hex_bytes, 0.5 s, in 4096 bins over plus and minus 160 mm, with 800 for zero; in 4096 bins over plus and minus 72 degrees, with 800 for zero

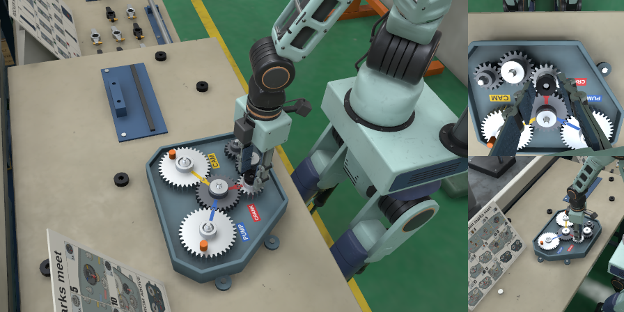R 89 735 596, -1 100 1, 56 2 -83, 40. Base. Camera 828, 5 75 65, 100 -7 0

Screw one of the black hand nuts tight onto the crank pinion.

80080F8008007F816AB58800800800
